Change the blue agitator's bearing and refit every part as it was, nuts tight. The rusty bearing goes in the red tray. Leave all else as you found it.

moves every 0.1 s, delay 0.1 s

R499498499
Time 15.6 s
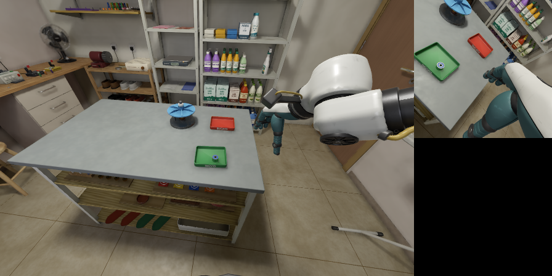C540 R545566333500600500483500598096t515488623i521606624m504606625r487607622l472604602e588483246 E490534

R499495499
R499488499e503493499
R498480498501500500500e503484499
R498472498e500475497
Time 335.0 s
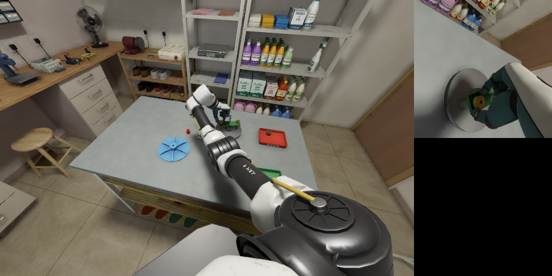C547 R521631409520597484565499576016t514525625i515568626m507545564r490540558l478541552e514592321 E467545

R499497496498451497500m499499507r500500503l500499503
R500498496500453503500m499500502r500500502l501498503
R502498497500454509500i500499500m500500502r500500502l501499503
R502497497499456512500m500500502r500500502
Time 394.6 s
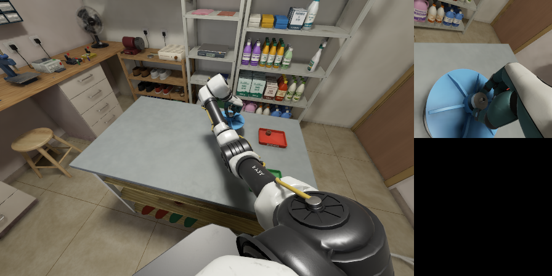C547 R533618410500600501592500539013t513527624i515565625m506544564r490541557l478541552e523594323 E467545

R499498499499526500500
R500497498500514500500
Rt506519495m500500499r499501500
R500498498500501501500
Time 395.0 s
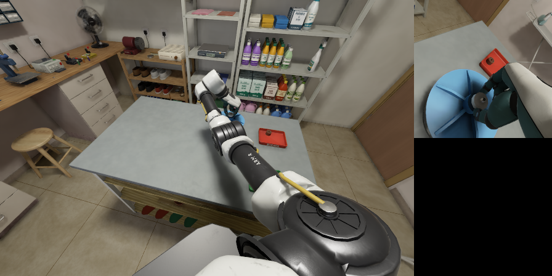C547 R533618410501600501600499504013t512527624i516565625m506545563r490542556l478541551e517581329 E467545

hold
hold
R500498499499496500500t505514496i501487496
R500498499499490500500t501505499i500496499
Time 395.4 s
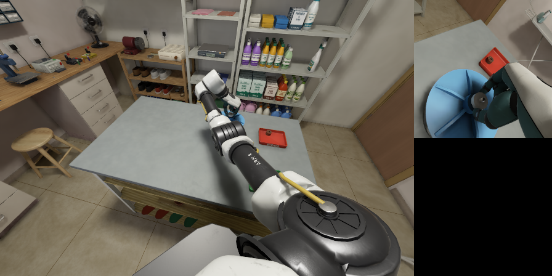C547 R533618410500600501600499503013t513527624i516565625m506545562r490543556l478541551e517581329 E467545

R500498499499479500500t499499500i500501500
R500498499499468501500t500497500i501503500
R501498499499457501500t500495500i501505500
R501498498500450500500t501495500i500506500m500499505r500499502l500500503
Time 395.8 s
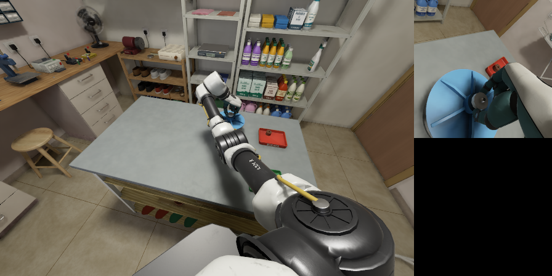C547 R533618410500600500596499529017t513524624i515567626m506545562r490543556l478541551e521590325 E467545

R500498498500445500500t501496500m500499506r500498506l500499503
R499498498500442500500t502499500i500502500m500500507r500499505l501498506
R499497499500441500500t501501500m500500506l500499503
R499498499500441500500i500499500m500500505r500500502l500500502
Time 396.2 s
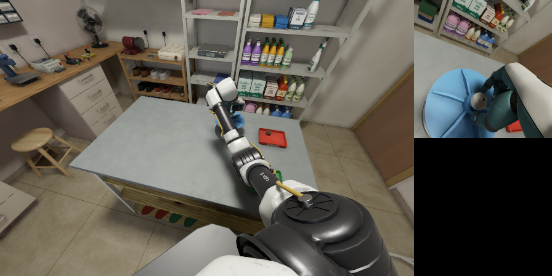C547 R533618410500600500552500586024t514519624i515573626m506544568r490541561l478540554e538603317 E467545

R499497499500441501500m500499504r500500502l500500502
R499498499499443501500m500500502
R499497499499446501500r500500502
R499497499500449501500r500500502l501500501
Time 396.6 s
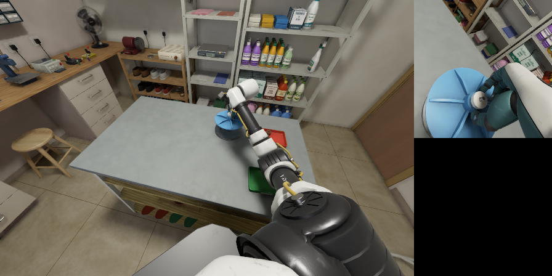C547 R532618410502600500473500596022t515521624i515572626m506543574r490541563l478540557e559599315 E467545

R499496500500453502500l501500501
R500497500499456501500
R500497499500458501500r500499501l500500501
R499498498500465501500
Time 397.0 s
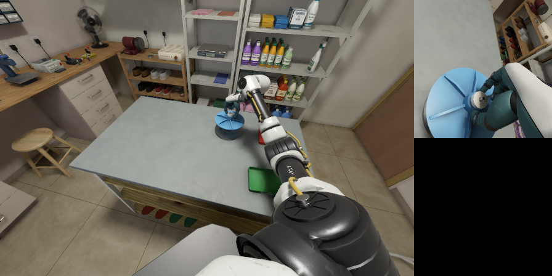C547 R532618410501600500419501559022t515521624i515572626m506544574r490541565l479540559e560590321 E467545

R498498497500480501500
R499497497
hold
hold
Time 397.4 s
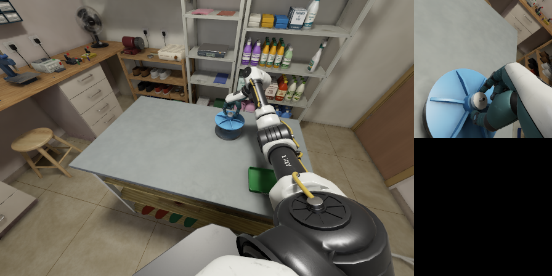C547 R532618410500600500404500530022t515521624i515572626m506544574r490540566l478540559e554583327 E467545

R500498498500504499500t500504500i499496500
R499499499500510499500t500512500i500487500
R499499499501521500500t500512500
R500498498501531500500t500505500i500497499
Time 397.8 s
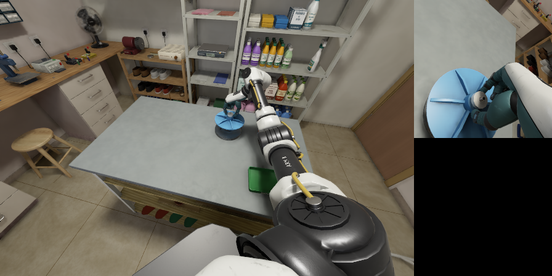C547 R532618410501600500406501535016t515525625i515568626m506544574r490540566l478540559e555584326 E467545

R500498497500540500500t501507497i501494497r500500499
R500499498500545500500t502513496i502486495m500500497r500500497l501500498
R499498498501548500500t503517495i503481494
R499497498501550500500m500500497r500500497l501500497
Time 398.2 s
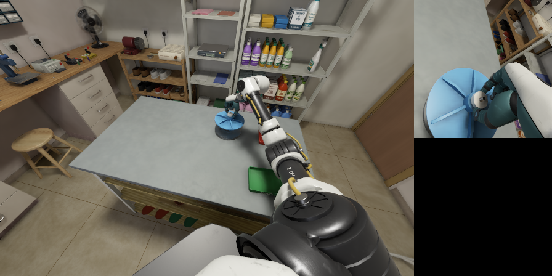C547 R532618410501600500436501577013t514527624i515567625m506544573r490540565l478540559e562593318 E467545

R499498498501553501500m500500497r500500497
R499498498500556500500m500500497l501500498
R499497498500559500500m500500497r500500497l500500498
R499498498500560500500
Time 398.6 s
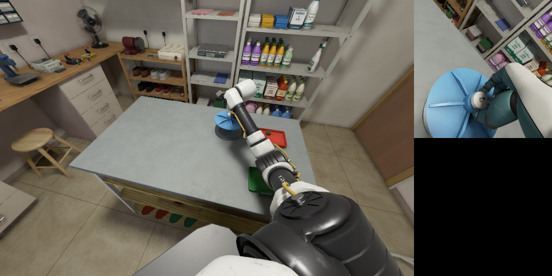C547 R532618410500600500503500600013t514527624i515566625m507544569r490540561l479540556e552602315 E467545

R499498498500560499500t504517495m500500497r500501497l500500498
R499498498500560499500
R499497498500556499500t504518495m500500497r500501498l500501498
R499497498500548499500
